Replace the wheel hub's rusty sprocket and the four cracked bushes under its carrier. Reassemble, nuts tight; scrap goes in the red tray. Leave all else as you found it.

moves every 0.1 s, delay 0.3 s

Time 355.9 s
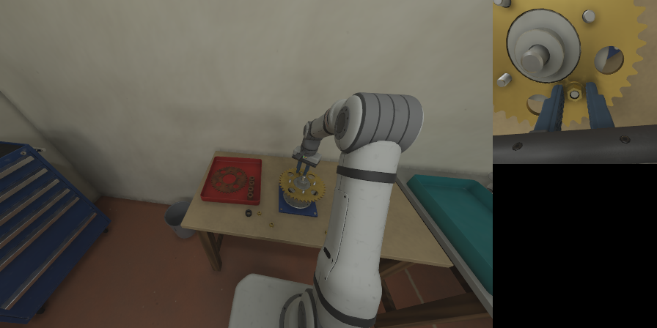C541 R563637390500600500421500561024e549529312 E510542

R500500500500501500500
R500500500
R500500500500503500500
R500499500500507500500
R500500500500518500500
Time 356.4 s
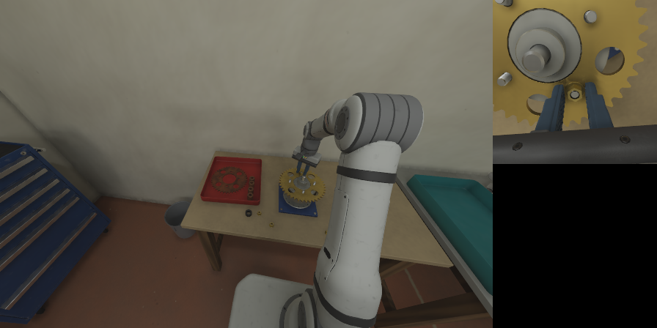C541 R563637390500600500421500562018e549529312 E510542

R500500500500530500500
R500501500501544500500
R500501500501555500500
R500501500500559501500
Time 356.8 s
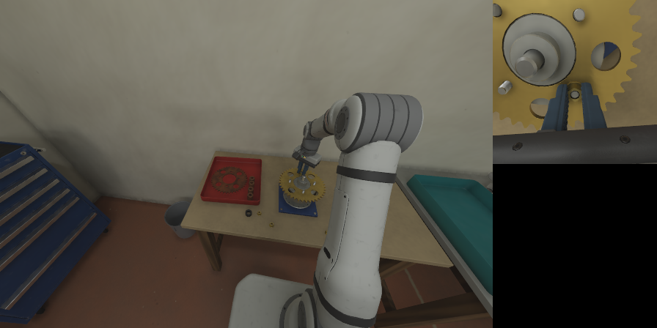C541 R563637390500600500434500576014e549529312 E510542

R500501500500560501500
R500501500500561500500
R500501500500561500500
R500501500501561500500
